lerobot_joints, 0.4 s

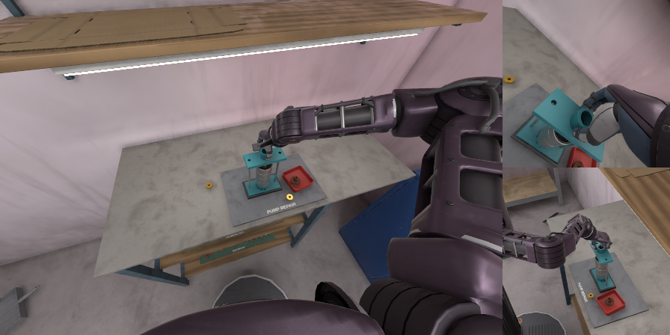R joints 106 44 -116 119 55 -58 78, 503 -104 1117, 0 0 -100, 98 18 0, 28, tips 13 18 104, 21 58 105, 5 59 105, -8 36 47, -19 35 43. Torso joints 810. Base. Head -7 52. Camera 128 -12 1525, 62 -7 -78, -12 -99 0
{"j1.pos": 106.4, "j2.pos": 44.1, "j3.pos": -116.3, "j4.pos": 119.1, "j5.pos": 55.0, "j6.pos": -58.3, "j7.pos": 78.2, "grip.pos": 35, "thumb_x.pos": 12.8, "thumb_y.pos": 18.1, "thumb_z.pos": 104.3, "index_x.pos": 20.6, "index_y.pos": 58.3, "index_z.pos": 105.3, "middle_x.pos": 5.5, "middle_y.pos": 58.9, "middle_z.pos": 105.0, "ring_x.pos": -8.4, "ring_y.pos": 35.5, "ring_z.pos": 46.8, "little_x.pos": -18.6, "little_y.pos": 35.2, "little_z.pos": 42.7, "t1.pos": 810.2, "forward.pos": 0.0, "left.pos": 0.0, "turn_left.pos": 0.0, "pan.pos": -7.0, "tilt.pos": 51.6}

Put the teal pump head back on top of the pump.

{"j1.pos": 103.8, "j2.pos": 43.8, "j3.pos": -116.4, "j4.pos": 119.0, "j5.pos": 51.5, "j6.pos": -58.6, "j7.pos": 80.9, "grip.pos": 16, "thumb_x.pos": 14.9, "thumb_y.pos": 47.9, "thumb_z.pos": 93.6, "index_x.pos": 18.1, "index_y.pos": 42.6, "index_z.pos": 100.3, "middle_x.pos": 4.9, "middle_y.pos": 44.2, "middle_z.pos": 98.6, "ring_x.pos": -8.5, "ring_y.pos": 34.8, "ring_z.pos": 47.4, "little_x.pos": -18.3, "little_y.pos": 35.3, "little_z.pos": 42.6, "t1.pos": 810.4, "forward.pos": 0.0, "left.pos": 0.0, "turn_left.pos": 0.0, "pan.pos": -7.0, "tilt.pos": 51.6}
